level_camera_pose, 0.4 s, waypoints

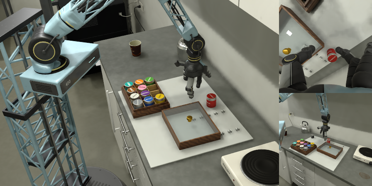R 176 1083 1550, 0 100 3, 49 -3 87, 67, tips 0 -46 176, 30 125 157, 0 44 178, -30 125 157. Base. Camera 1204, -6 57 82, 100 10 0
R544771637500600503549497587067t500500500i500500500m500500500r500500500 B500500500

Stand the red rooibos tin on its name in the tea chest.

R566774637501600503549497587067t500499500i500501500
